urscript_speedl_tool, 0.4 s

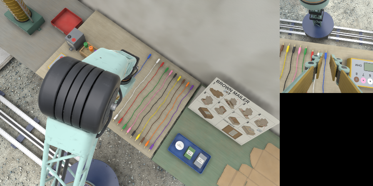R -52 1087 235, -21 93 -31, -81 1 58, 24. Camera 1282, 9 96 26, 100 -9 0

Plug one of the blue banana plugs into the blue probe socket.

speedl(in_tool([-0.004, 0.001, 0.052, 0.01, 0.27, -0.02]), a=5)
rq_move(220)
